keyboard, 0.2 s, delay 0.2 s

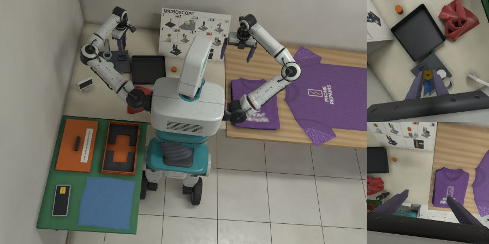R 420 1427 1162, 0 100 0, 100 0 -8, 128. L -187 1619 1345, 1 100 0, -38 0 -93, 31. Base. Camera 1789, 9 88 47, 99 -10 0

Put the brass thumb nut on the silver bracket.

L> a37 r10 w21 q5 x31
